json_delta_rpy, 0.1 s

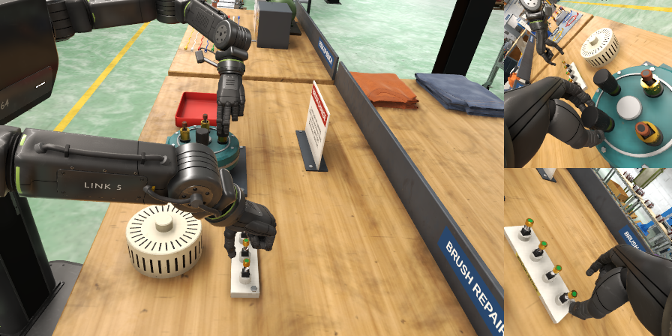R 675 -216 974, 0 0 -100, 81 58 0, 30, tips 13 10 105, 12 69 105, 5 37 62, -9 33 56, -18 33 50. L 543 124 1014, -1 2 -100, -22 97 2, 35, tips 12 -16 104, 20 -63 106, 5 -63 106, -8 -35 54, -18 -33 48. Base. Camera 731 -655 1435, -12 82 -56, 98 19 7

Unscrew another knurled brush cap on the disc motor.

{"left": {"rotation": {"roll": -0.1, "pitch": -0.1, "yaw": -9.4}, "grip": 0.29}}
